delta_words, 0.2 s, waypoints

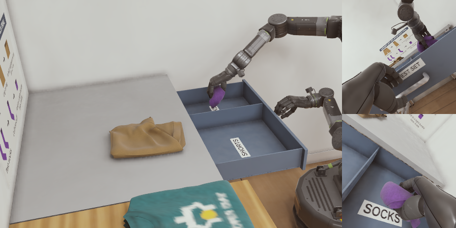R 173 978 1829, -9 100 -1, -99 -9 -5, 4, tips 22 42 123, 30 62 126, 5 61 126, -13 56 122, -27 56 109. L 459 1012 1708, -70 70 -13, 69 71 13, 31, tips 15 -24 124, 21 -70 125, 4 -70 125, -13 -70 121, -27 -72 109. Base. Camera 1746, -3 50 87, 100 5 0

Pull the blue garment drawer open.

R left 2 down 16 tipaway 0 close 4t500538476i489476489m500486493r501499499l499501500 L right 2 up 16 near 5 tipaway 0 open 2t500501500i500499500m500499500r500498500l499498500 B500500500
